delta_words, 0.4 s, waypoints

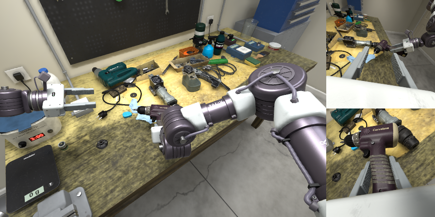R -2 531 397, -17 62 77, 98 5 17, 45. L -244 379 405, 90 26 36, 36 6 -93, 60. Camera 1508, 0 73 68, 100 0 0

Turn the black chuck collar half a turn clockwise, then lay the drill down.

R right 4 up 44 near 6 tipnear 1 ccw 3 tipleft 9 close 10 L right 36 up 3 away 18 tipnear 4 cw 6 tipleft 3
